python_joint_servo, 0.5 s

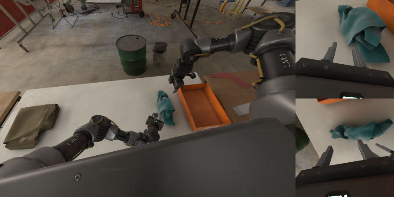R joints 97 39 -114 114 -67 -12 73, 502 -269 245, 17 -1 -99, -99 0 -17, 70. L joints 41 -6 -127 87 60 -70 -144, 382 -138 80, 72 -37 -58, -56 -81 -18, 44. Torso joints 916. Base. Head -12 58. Camera 116 -13 778, 52 -11 -85, -21 -98 0
right.servo_j([1.700, 0.674, -1.997, 1.989, -1.170, -0.210, 1.278])
right.gripper.move(0.070)
left.servo_j([0.716, -0.102, -2.219, 1.516, 1.043, -1.219, -2.509])
left.gripper.move(0.044)
torso.move(0.916)
base.move(0.000, 0.000, 0.000)
head.move(-0.209, 1.011)

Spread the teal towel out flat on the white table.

right.servo_j([1.699, 0.675, -1.998, 1.986, -1.168, -0.209, 1.273])
left.servo_j([0.724, -0.116, -2.232, 1.507, 1.017, -1.215, -2.525])
head.move(-0.207, 1.011)
